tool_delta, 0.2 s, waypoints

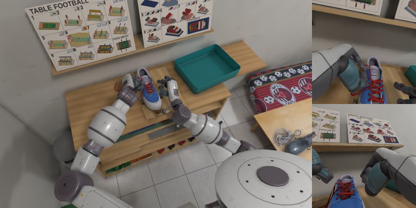R 22 919 751, -59 40 70, 28 -71 65, 0, tips 30 54 100, 26 60 154, 8 54 93. L -100 918 748, 46 74 49, 65 10 -76, 1, tips 24 -42 133, 27 -74 135, 9 -54 93. Base. Camera 1826, 0 84 54, 100 0 0

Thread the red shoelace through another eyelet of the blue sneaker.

R500500500500500500500t500501500i500500500m500501499 L503499496493480509501t500500500i500501500m500500500 B500500500
